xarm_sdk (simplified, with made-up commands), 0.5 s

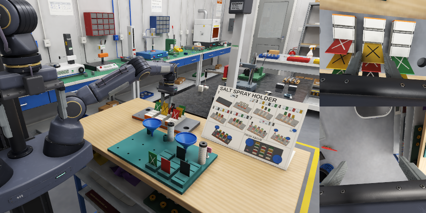R 376 -30 381, 0 0 -100, 0 100 0, 110. L 127 760 111, 2 -17 -98, -100 -8 0, 44. Base. Camera 869 -176 601, -60 70 -39, 76 65 0
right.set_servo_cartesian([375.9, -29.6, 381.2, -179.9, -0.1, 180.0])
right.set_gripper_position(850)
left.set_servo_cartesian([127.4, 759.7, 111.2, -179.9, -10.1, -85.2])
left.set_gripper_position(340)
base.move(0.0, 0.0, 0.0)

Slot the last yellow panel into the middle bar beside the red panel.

right.set_servo_cartesian([376.0, -29.4, 381.2, -180.0, 0.0, 180.0])
left.set_servo_cartesian([128.3, 752.1, 91.5, -179.9, -10.1, -85.2])
left.set_gripper_position(263)
base.move(0.0, 0.1, 0.0)
